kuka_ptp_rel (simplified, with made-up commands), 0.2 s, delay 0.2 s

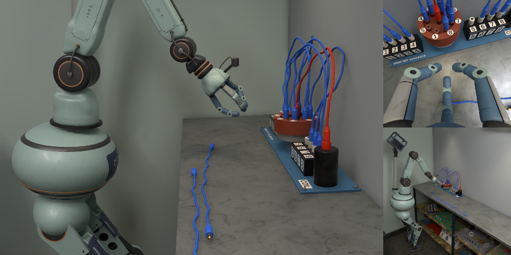R joints 7 10 135 4 -15 125, 480 -64 141, 66 -10 -74, -56 -73 -40, 26, tips 0 -21 147, 18 10 147, -18 10 147. Torso joints 276. Base. Camera 331 -1387 432, 0 97 -25, 100 -1 -5

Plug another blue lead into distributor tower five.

PTP_REL {A1 0.06, A2 -0.46, A3 -1.87, A4 -6.05, A5 9.37, A6 16.06}
GRIP(26.0)
